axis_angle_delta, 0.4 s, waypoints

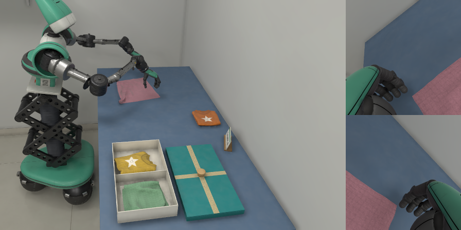R 634 -94 91, -3 -1 -100, 98 21 -3, 50, tips 15 14 125, 21 79 126, 4 80 125, -13 79 122, -28 82 109. L 586 208 88, -3 0 -100, -99 -13 3, 50, tips 15 -14 125, 21 -79 126, 4 -79 125, -13 -80 122, -27 -82 109. Base. Camera 325 -1895 990, 22 82 -52, 97 -22 7

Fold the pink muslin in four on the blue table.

right position: 4.2 1.3 -3.4; rotation: 0.22 -0.86 0.45 1.7; gripper: 5.1; thumb: 0.0 0.0 0.0; index: 0.0 0.0 0.0; middle: 0.0 0.0 0.0; ring: 0.0 0.0 0.0; little: 0.0 -0.1 0.0
left position: 3.0 0.2 -3.4; rotation: 0.01 -0.48 0.88 3.4; gripper: 5.1; thumb: 0.0 0.0 0.0; little: 0.0 0.0 0.0
base: 0.0 0.0 0.0
